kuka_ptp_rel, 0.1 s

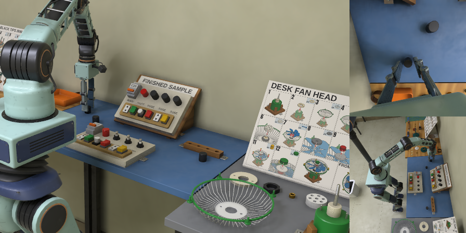R joints -24 64 10 64 -11 53 -70, 588 305 37, 0 0 -100, -97 -26 0, 40. Torso joints 400. Base. Camera -805 -987 704, 79 50 -35, 54 -84 5

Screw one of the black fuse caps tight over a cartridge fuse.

PTP_REL {A1 0.01, A2 0.00, A3 0.00, A4 0.09, A5 -0.01, A6 -0.08, A7 0.00}
GRIP(40.2)
